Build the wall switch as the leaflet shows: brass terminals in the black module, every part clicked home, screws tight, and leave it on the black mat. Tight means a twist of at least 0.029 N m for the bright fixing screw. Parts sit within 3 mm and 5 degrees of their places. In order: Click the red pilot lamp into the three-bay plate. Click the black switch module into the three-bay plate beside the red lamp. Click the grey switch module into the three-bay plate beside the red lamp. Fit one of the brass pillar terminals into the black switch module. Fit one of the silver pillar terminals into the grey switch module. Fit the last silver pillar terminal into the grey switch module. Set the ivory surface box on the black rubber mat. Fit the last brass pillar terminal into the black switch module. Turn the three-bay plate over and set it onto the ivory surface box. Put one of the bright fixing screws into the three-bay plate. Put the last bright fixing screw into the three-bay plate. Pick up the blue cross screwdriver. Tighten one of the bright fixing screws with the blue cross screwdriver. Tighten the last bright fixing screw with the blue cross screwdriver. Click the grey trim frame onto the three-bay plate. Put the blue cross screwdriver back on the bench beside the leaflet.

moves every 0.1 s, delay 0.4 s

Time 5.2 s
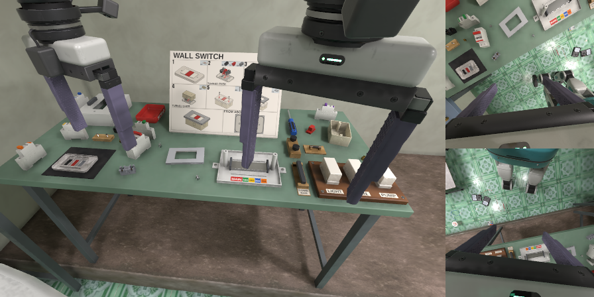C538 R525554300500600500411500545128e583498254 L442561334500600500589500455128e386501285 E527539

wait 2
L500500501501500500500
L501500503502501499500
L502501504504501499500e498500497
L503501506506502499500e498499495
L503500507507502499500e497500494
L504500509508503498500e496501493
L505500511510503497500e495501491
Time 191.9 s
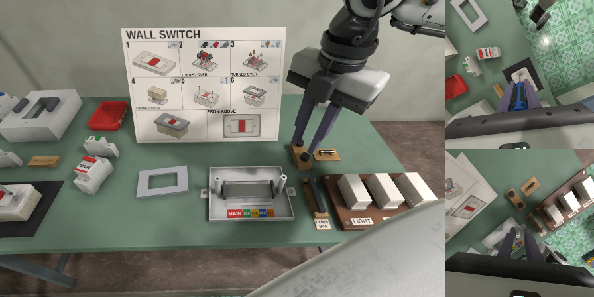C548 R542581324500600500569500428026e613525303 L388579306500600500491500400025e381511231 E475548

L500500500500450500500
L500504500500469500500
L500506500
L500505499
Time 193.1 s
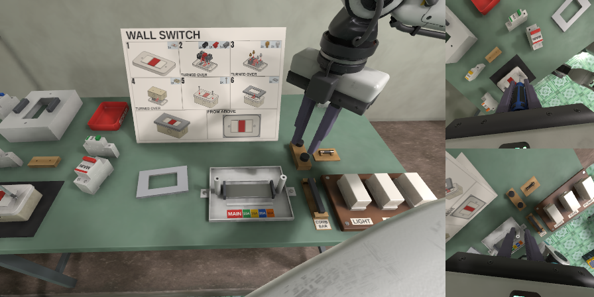C548 R542581324500600500569500428026e613525303 L388580306500600500576500435025e382509231 E475548

L499503500500556500500
L499503500500556500500
L499503500500555500500e498505498
L499503500501555500500
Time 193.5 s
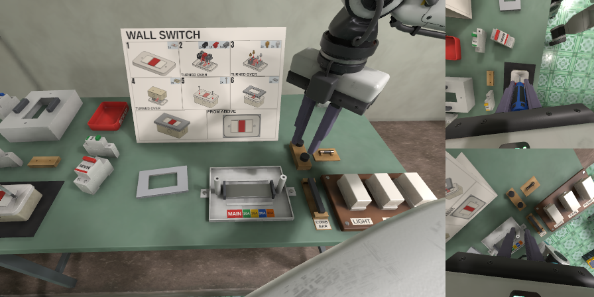C548 R542581324500600500569500428026e613525303 L388580306500600500505500400025e381511231 E475548

L500503500501556500500
L500503501500556500500
L500503501500555500500e499504500
L500503501500555499500
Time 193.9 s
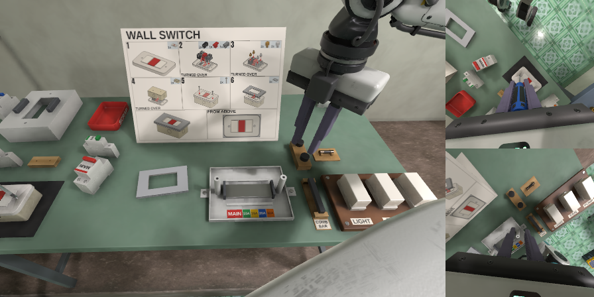C548 R542581324500600500569500428026e613525303 L388580306500600500431500428025e380513231 E475548

L500503501501556499500
L500503500501556499500
L499503499500555500500
L499503499500555500500e499502500
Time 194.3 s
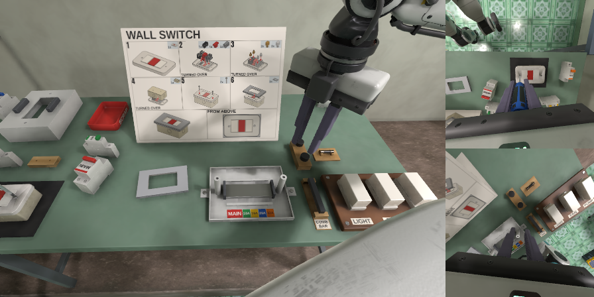C548 R542581324500600500569500428026e613525303 L388580306500600499401500512025e380515232 E475548

L499503500500556500500
L499503500500556501500
L499503500500555501500
L499503500501555500500
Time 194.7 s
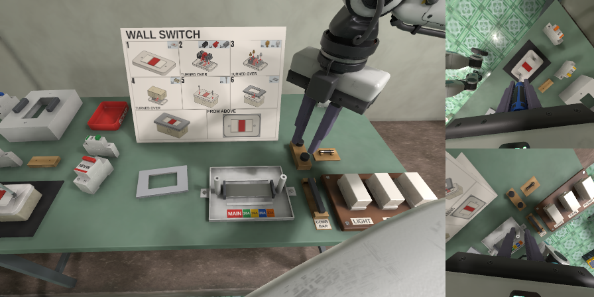C548 R542581324500600500569500428026e613524303 L388580306500600500434500575025e379517231 E475548

L499503500501555500500
L500503501501556500500e500501501
L500503501500556500500
L500503501501556500500
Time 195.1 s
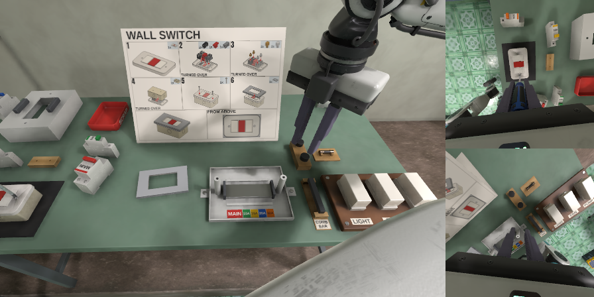C548 R542581324500600500569500428026e613525303 L388580306500600500510500600025e378519232 E475548

L500503501501555500500
L500503501501552500500
L500503501501533500500
L500503501501512499500
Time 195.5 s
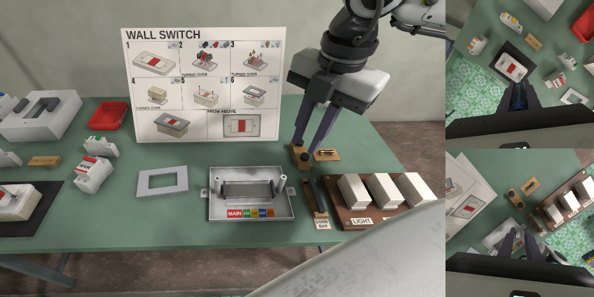C548 R542581324500600500569500428026e613525303 L388580306500600499580501561025e378520232 E475548

hold
hold
L501500501
L501496501500497500500
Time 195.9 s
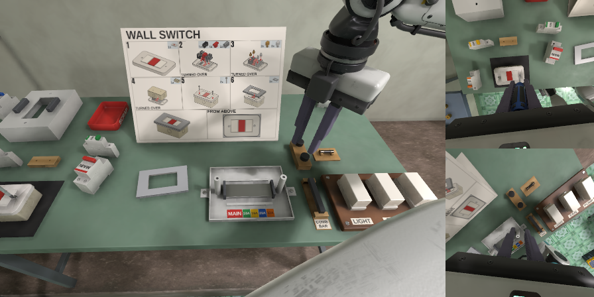C548 R542581324500600500569500428026e613525303 L388580306499600500600501506025e378521232 E475548

L501495501500479500500
L500497500500459500500e501494499
L500499500500450500500
L500500500500448500500
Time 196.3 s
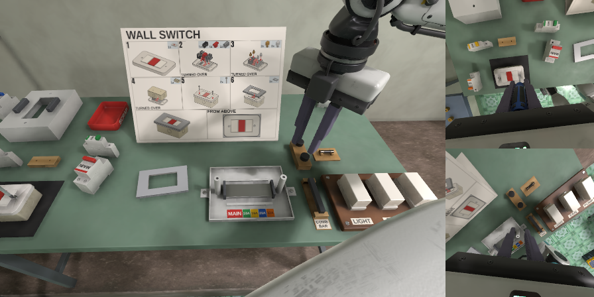C548 R542581324500600500569500428026e613525303 L388580306500600500600500506025e378521232 E475548

L500500500500447500500
L500500500500447500500
L500500500500447500500e501494499
L500500500500447500500
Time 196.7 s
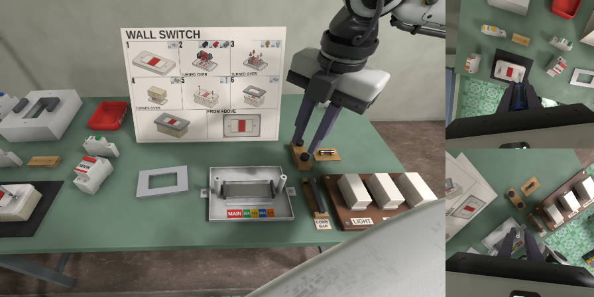C548 R542581324500600500569500428026e613525303 L388579306500600500578500562025e379519232 E475548

L500499500500448499500
L500500500500448500500
L500500500500447500500
L500500500500447500500e501495499
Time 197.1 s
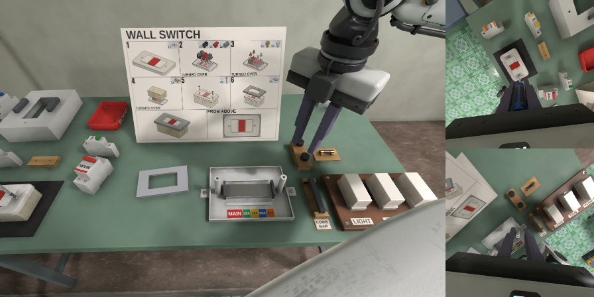C548 R542581324500600500569500428026e613525303 L388579306500600500500500600025e379518232 E475548

L500500500500447500500
L500500500500448500500
L500500500500448500500
L500499500500447500500e502493499
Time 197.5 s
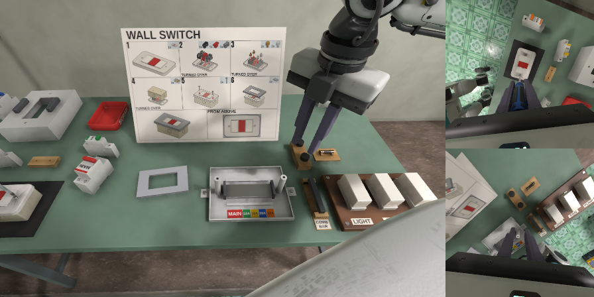C548 R542581324500600500569500428026e613525303 L388579306500600500436500577025e379516231 E475548

L500499500500447500500
L500500500500448500500
L500500500500448500500
L500500500500447500500
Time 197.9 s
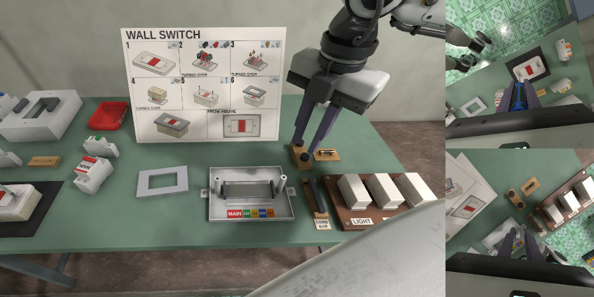C548 R542581324500600500569500428026e613525303 L388579306500600500400500508025e380514231 E475548

L500500500500447500500e502493500
L500500500500448500500
L500500500500448500500
L500500500499447499500
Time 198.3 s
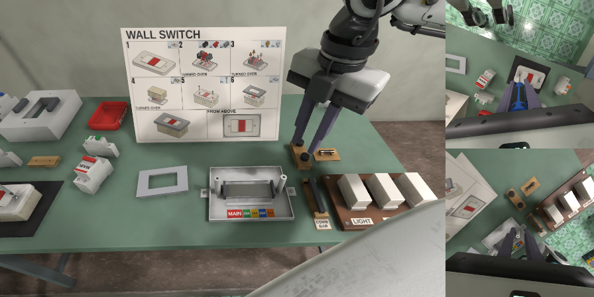C548 R542581324500600500569500428026e613525303 L388579306500600500425500434025e380513231 E475548

L500499500500447499500
L500499500500447500500e503493500
L500500500499448500500
L500501500499451500500
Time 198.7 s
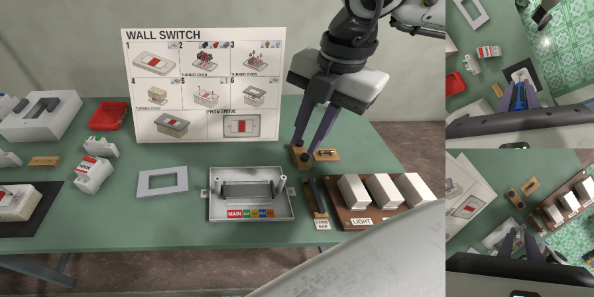C548 R542581324500600500569500428026e613525303 L388580306500600500494500400025e381511231 E475548

L500504500500469500500
L501506499
hold
L500503500
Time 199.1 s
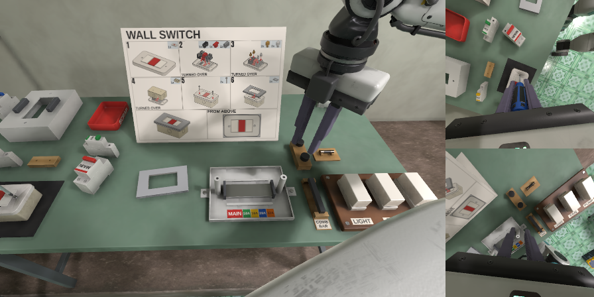C548 R542581324500600500569500428026e613525303 L388579306500600500567500426025e382508231 E475548

hold
hold
L500503500500522500500
L500503500500544500500e498504500
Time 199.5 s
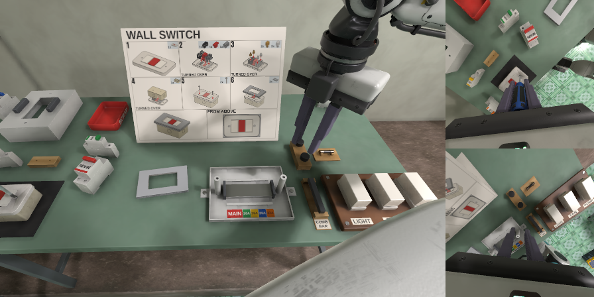C548 R542581324500600500569500428026e613525303 L388580306500600500579500439025e382508231 E475548

L500503500500553500500
L500503500500554500500
L500503500500554500500
L500503500500554499500
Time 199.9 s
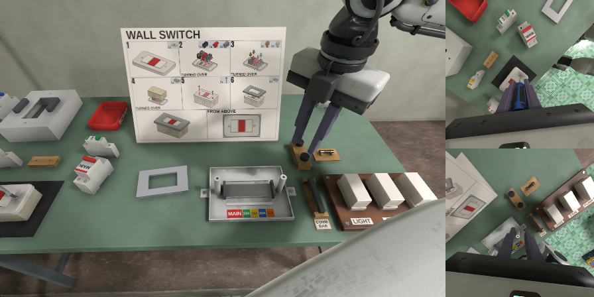C548 R542581324500600500569500428026e613525303 L388580306500600500557500418025e382509231 E475548

L499503500500554499500e498505498
L500503500501553499500
L500503500501553500500
L500503500500554500500
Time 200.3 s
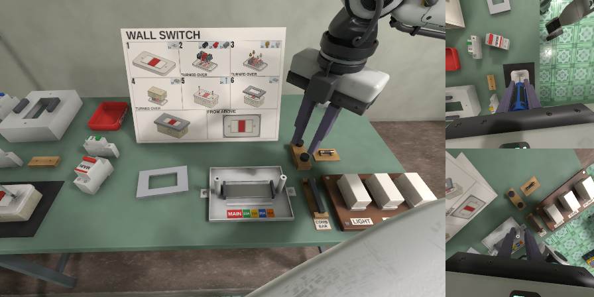C548 R542581324500600500569500428026e613525303 L388581306499600500490500400025e381512232 E475548

L500503500500554500500
L500503500500554500500e498505499
L500503500501554499500
L500503500500554499500
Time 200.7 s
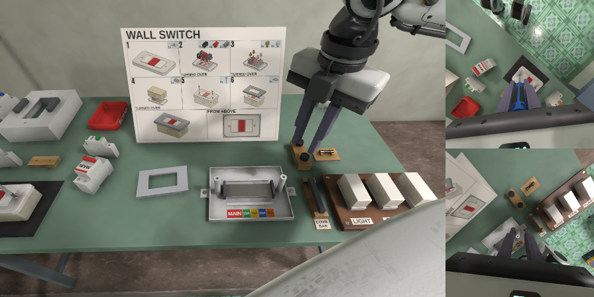C548 R542581324500600500569500428026e613525303 L388580306500600500422500437025e380514232 E475548

L500503500500554500500
L500503500500554500500e499503500
L500503500500554499500
L500503500500554499500
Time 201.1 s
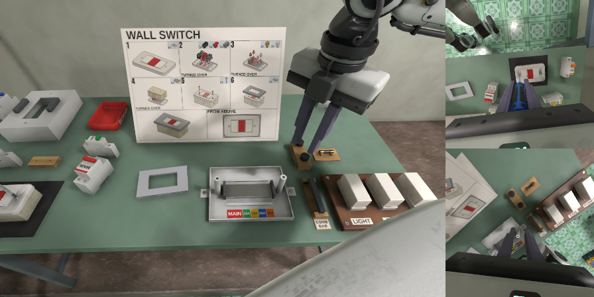C548 R542581324500600500569500428026e613525303 L388581306500600500401500512025e379516231 E475548

L500503500500553499500
L501503500500553500500
L501503500500554500500e499503499
L500503500500554499500
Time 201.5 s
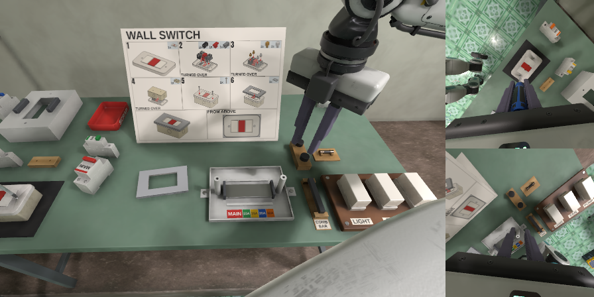C548 R542581324500600500569500428026e613525303 L388581306500600500439500579025e379517232 E475548

L500503500500554499500
L500503500500554499500
L500503500500554500500e499503498
L500503500500554500500
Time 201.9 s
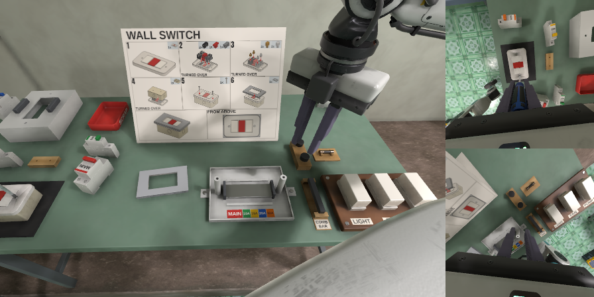C548 R542581324500600500569500428026e613525303 L388581306499600500514500599025e378519232 E475548

L500503500500554500500
L500503500500550499500
L500503500500531499500
L500503500500512500500
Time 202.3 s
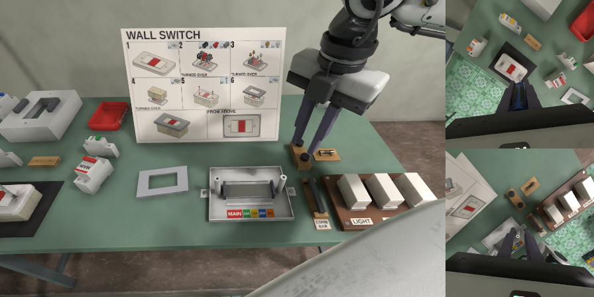C548 R542581324500600500569500428026e613525303 L388581306500600500581500559025e378520232 E475548

hold
hold
L500499500
L500496500500497499500
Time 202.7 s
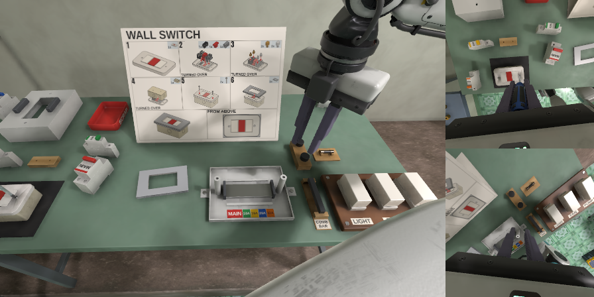C548 R542581324500600500569500428026e613525303 L388581306500600500600500507025e378521232 E475548

L500495500500478500500e501494499
L500497500500457500500e501493499
L501499500500448500500
L500500500500446500500
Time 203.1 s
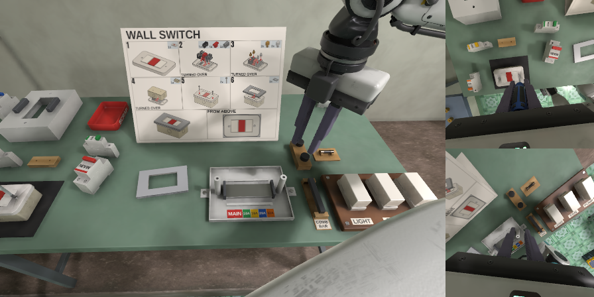C548 R542581324500600500569500428026e613525303 L388580306500600500600500508025e378521232 E475548

L500500500500446500500
L500500500500446499500
L500500500500445499500e501495500
L500500500500445500500
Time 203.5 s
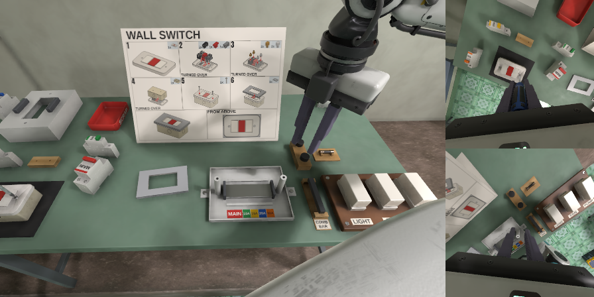C548 R542581324500600500569500428026e613525303 L388580306500600500570500572025e378519231 E475548

L500500500500446500500
L500500500500446500500
L500499500500446500500e502494500
L500499500500446500500
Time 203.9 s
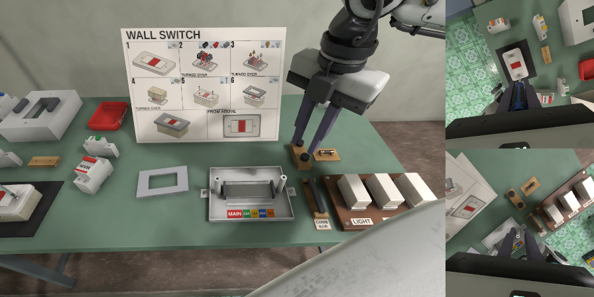C548 R542581324500600500569500428026e613525303 L388580306500600500495500600025e379518231 E475548

L500500500500445499500
L500500500500445499500
L499500500500446500500
L500500500500446500500e502493500
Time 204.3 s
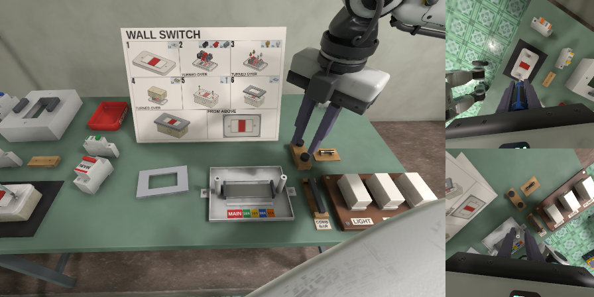C548 R542581324500600500569500428026e613525303 L388579306500600500423500564025e379516231 E475548

L501500500500446500500
L500499500500446500500
L500500500499446500500
L500500500499446500500
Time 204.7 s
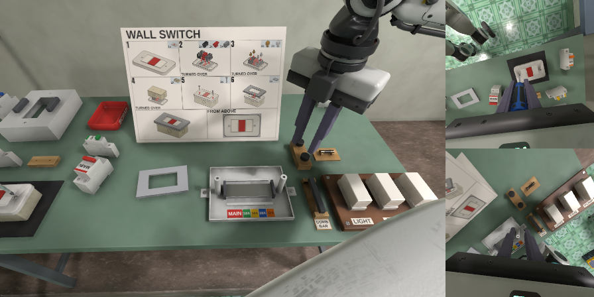C548 R542581324500600500569500428026e613525303 L388579306500600500401500487025e380514231 E475548

L500500500500446500500e502493500
L500500500500445500500
L500500500500445500500
L500500500500446500500
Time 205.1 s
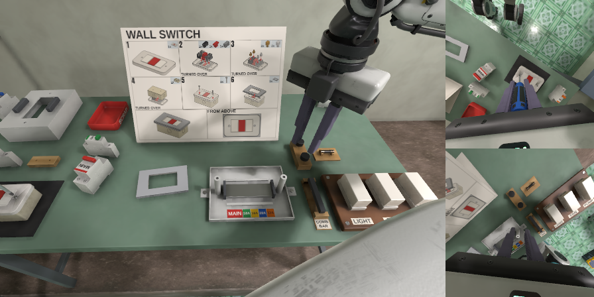C548 R542581324500600500569500428026e613525303 L388579306500600500450500413025e380512231 E475548

L500499500500446500500e503492499
L500500500500446500500
L500500500500446500500
L500501499500449499500
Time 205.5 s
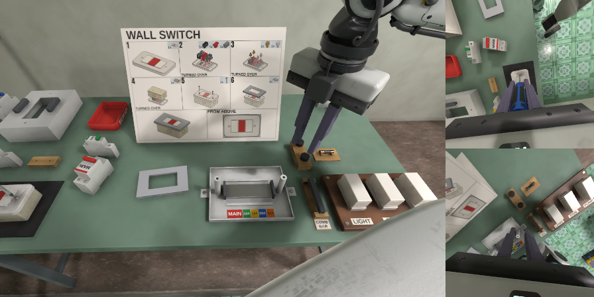C548 R542581324500600500569500428026e613525303 L388580306500600500520500402025e381510231 E475548

L500503500500468499500
L500505500
L500505500
L500503500500500500500
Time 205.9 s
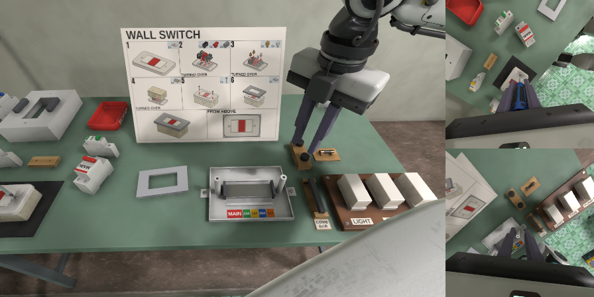C548 R542581324500600500569500428026e613525303 L388580306500600500584500446025e382507231 E475548

hold
hold
L500503500500523500500
L500503500500546500500e499504501
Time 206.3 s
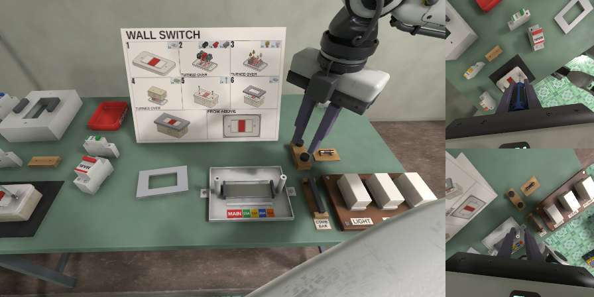C548 R542581324500600500569500428026e613525303 L388581306500600500589500455025e382507231 E475548

L500503500500555500500
L500503500500556500500
L500503500500555500500
L500503500500555500500
L500503500501556500500
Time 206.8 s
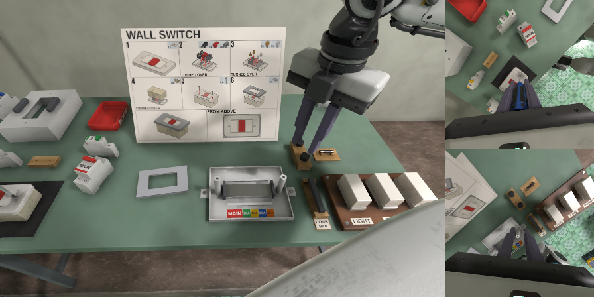C548 R542581324500600500569500428026e613525303 L388580306500600500554500416025e382508231 E475548

L500503500501556499500e497505498
L499503500500555499500
L500503500500555500500
L500503500501556500500
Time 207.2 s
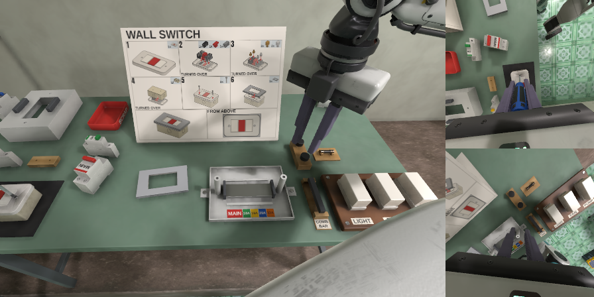C548 R542581324500600500569500428026e613525303 L388581306499600500475500403025e381512231 E475548

L500503500501556500500
L500503500500555500500e499504500
L500503501500555500500
L500503501500556499500
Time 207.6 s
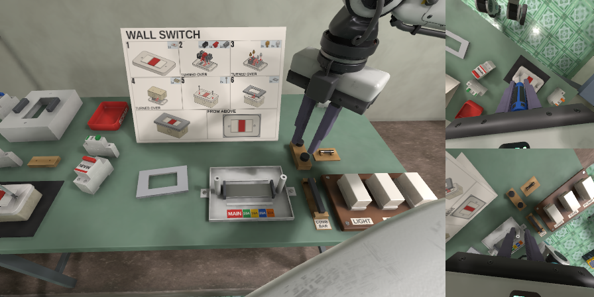C548 R542581324500600500569500428026e613525303 L388581306500600500412500453025e380514231 E475548

L500503500500556499500
L500503500501555499500
L500503500501555500500e498503498
L500503500500556500500
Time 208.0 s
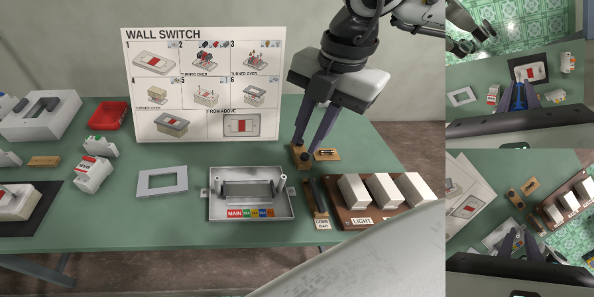C548 R542581324500600500569500428026e613525303 L388581306499600500403499522025e379515232 E475548

L500503500500556500500
L500503500500555500500
L500503500500555500500
L500503500500556500500e499503500
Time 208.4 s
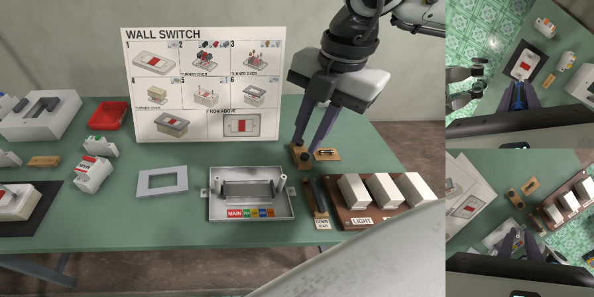C548 R542581324500600500569500428026e613525303 L388581306500600500459500591025e379517232 E475548

L500503500500556499500
L500503500500556499500
L500503500500555500500
L500503500500555500500e499503498
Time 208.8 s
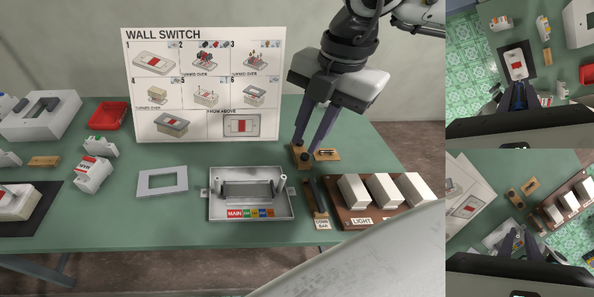C548 R542581324500600500569500428026e613525303 L388581306499600500529500596025e378519232 E475548

L500503500500552500500
L500503500500533500500
hold
L500503500500503499500
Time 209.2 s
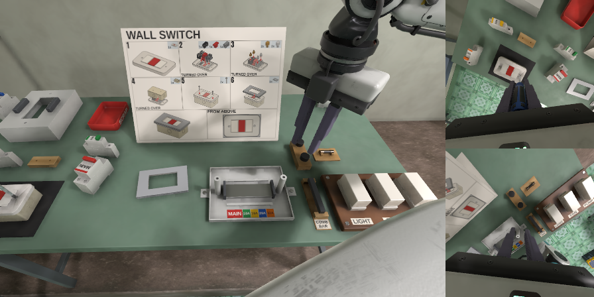C548 R542581324500600500569500428026e613525303 L388581306500600500594500534025e378520232 E475548

hold
hold
L500499500
L500496500500497500500
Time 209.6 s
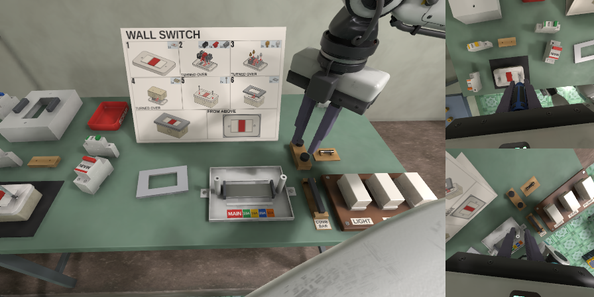C548 R542581324500600500569500428026e613525303 L388581306500600500600500506025e378521232 E475548

L500495500500478500500
L501497499500458500500
L500500500500449500500e501494499
L500500500500447500500
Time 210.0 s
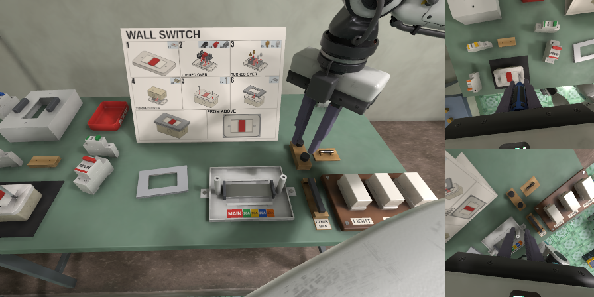C548 R542581324500600500569500428026e613525303 L388581306500600500600500506025e378521232 E475548

L500499500500447500500
L500500500500447500500
L500500500500447499500
L500500500500447499500
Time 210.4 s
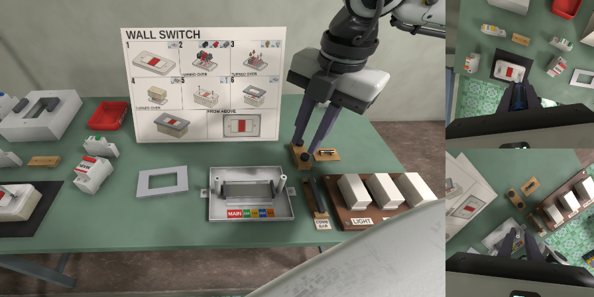C548 R542581324500600500569500428026e613525303 L388580306500600500578500563025e379519231 E475548

L500500500500447500500e501495500
L500500500499447500500
L500500500500447500500
L500500500500446500500e501495499
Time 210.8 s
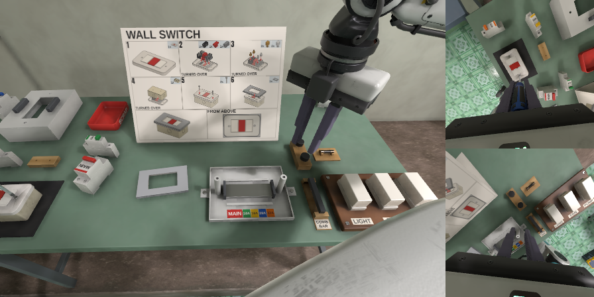C548 R542581324500600500569500428026e613525303 L388580306500600500498500600025e379518231 E475548

L500500500500446500500
L500499500500447500500
L500499500500447500500
L500500500500447500500e502494500
